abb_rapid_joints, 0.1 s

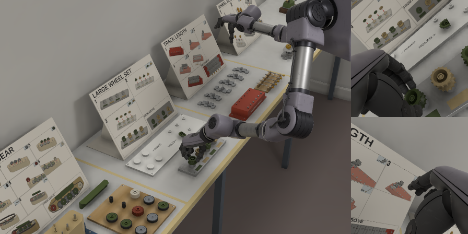R joints 41 -13 46 -32 -33 25, 760 -148 239, 34 -5 -94, 94 -6 34, 96, tips 15 -12 123, 26 105 124, 5 106 125, -16 106 122, -40 102 103. L joints -34 31 98 -4 -31 45, 288 473 52, 2 5 -100, -95 -31 -3, 27, tips 15 -25 125, 22 -67 125, 5 -68 126, -12 -42 56, -28 -39 51. Torso joints 619. Base. Camera -899 1566 1274, 64 -54 -54, -64 -77 1
T_ROB_R: MoveAbsJ [40.9,-13.2,45.6,-32.2,-33.3,25.2], vmax, fine, tool0;
T_ROB_R: g_MoveTo 96.0;
T_ROB_R: Set_thumb [15.0,-12.0,123.1];
T_ROB_R: Set_index [25.9,105.4,124.4];
T_ROB_R: Set_middle [5.0,106.3,125.3];
T_ROB_R: Set_ring [-16.1,106.2,121.7];
T_ROB_R: Set_little [-39.7,102.0,103.2];
T_ROB_L: MoveAbsJ [-34.1,30.9,97.9,-3.7,-30.9,44.9], vmax, fine, tool0;
T_ROB_L: g_MoveTo 27.0;
T_ROB_L: Set_thumb [15.3,-25.3,124.5];
T_ROB_L: Set_index [22.3,-67.1,124.9];
T_ROB_L: Set_middle [5.0,-67.6,125.7];
T_ROB_L: Set_ring [-11.7,-42.5,56.1];
T_ROB_L: Set_little [-27.6,-39.3,51.4];
Set_torso [618.9];
Set_base [0.0,0.0,0.0];

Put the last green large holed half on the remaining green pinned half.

T_ROB_L: g_MoveTo 25.3;
T_ROB_L: Set_thumb [15.3,-25.1,124.5];
T_ROB_L: Set_ring [-11.5,-41.7,56.6];
T_ROB_L: Set_little [-27.3,-39.4,51.3];
Set_base [0.1,0.1,0.0];
